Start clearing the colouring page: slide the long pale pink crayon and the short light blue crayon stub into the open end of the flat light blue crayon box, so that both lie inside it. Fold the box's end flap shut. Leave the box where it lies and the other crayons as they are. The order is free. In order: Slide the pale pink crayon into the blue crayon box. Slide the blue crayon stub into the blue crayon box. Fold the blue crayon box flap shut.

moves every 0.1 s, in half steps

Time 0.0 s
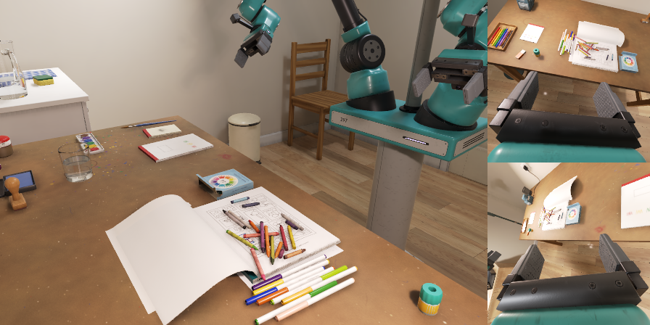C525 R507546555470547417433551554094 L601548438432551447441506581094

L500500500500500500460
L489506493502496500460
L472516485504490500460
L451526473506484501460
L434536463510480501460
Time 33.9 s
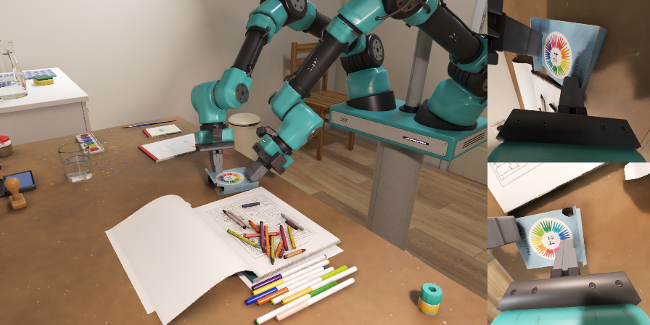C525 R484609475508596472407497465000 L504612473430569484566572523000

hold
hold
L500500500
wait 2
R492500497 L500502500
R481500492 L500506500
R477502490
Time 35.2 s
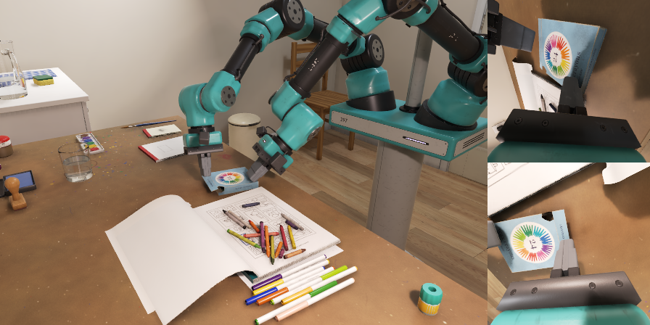C525 R476611472508596472407497464000 L504612473430569484566572523000

R485514495
R492518499
R498520500
R502518500
R508512503
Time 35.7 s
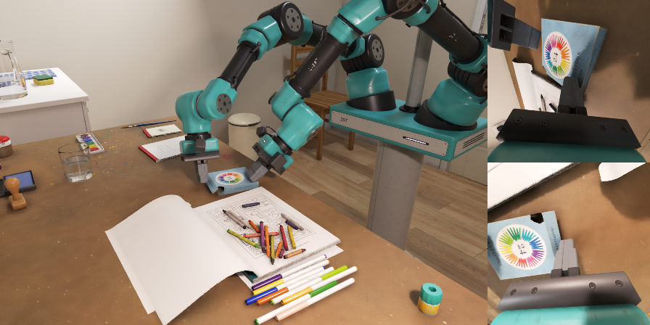C525 R474615471508596472407497465000 L504613473430569484566572523000

R513506505
R515502505
R515502505
hold
R502500502
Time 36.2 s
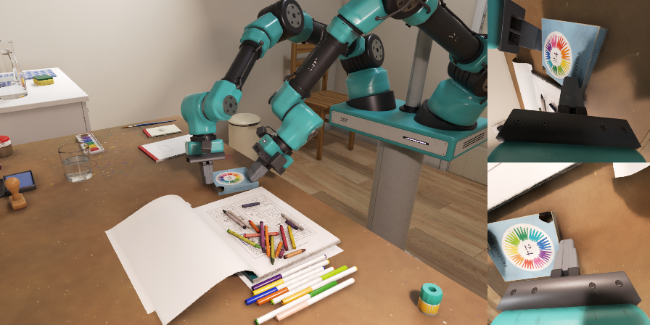C525 R477616472508596472407497465000 L504613473430569484566572523000

hold
hold
R492492497
R484478498 L500504500500500500500
R484454506 L498504498494498499500
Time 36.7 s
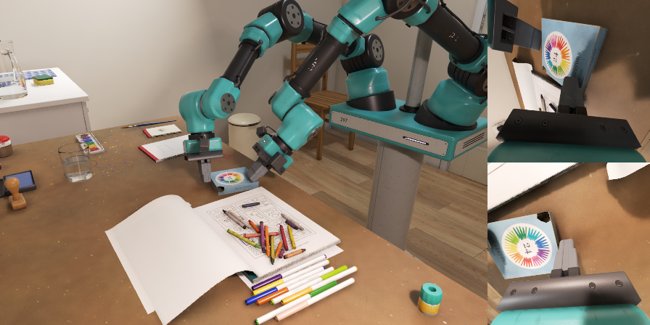C525 R475614472508596472407497465000 L504612473430569483566572522000

R488434517498500502540 L496504498490496497500
R482430542495504509540 L494504499494492497500
R477442567493510515540 L492504497500488498500
R472452583492512519537 L492504497500486500500
R475460587490512521500 L492504497500486500500
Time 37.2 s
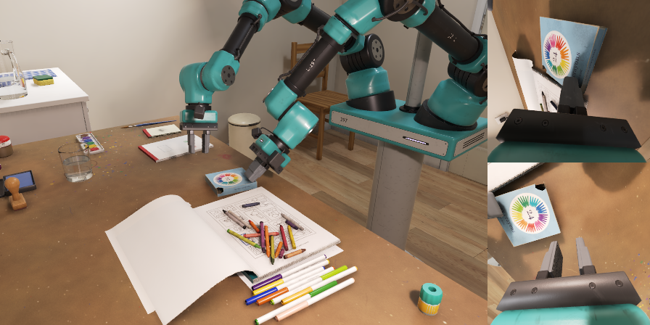C525 R470598486496594467406486470031 L503613472433569474565572525000

R471462593488514521500 L492504497500486500500
R473464589488514521500 L492504497500488500500
R479472571492510517500 L492504497500490500500
R485478550495508513500 L494504497500492500500
R486484542495506511500 L496504498500492500500
